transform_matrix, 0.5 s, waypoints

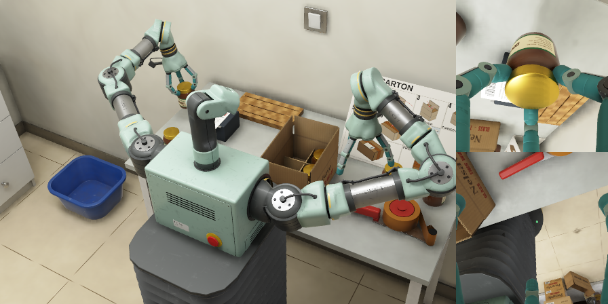R 331 -297 301, 0 0 -100, -76 -64 0, 142, tips 0 -82 147, 71 41 147, -71 41 147. L 554 469 167, 8 -22 -97, 68 72 -11, 51, tips 0 33 145, 29 -16 146, -29 -18 145. Base. Camera -843 -666 1380, 62 43 -65, 52 -85 -7
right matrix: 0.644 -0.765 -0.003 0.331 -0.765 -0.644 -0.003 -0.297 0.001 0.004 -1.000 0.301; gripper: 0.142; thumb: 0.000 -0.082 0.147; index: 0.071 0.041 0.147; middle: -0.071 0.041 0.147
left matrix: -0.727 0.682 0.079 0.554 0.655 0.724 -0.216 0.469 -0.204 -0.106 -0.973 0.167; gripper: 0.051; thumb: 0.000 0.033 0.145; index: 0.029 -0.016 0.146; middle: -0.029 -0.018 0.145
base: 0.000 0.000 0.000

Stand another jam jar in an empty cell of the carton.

right matrix: 0.644 -0.765 -0.003 0.331 -0.765 -0.644 -0.003 -0.297 0.000 0.004 -1.000 0.301
left matrix: -0.502 0.865 0.012 0.514 0.841 0.491 -0.228 0.355 -0.203 -0.104 -0.974 0.228; gripper: 0.036; thumb: 0.000 0.004 0.132; index: -0.010 0.003 0.121; middle: 0.007 0.006 0.122
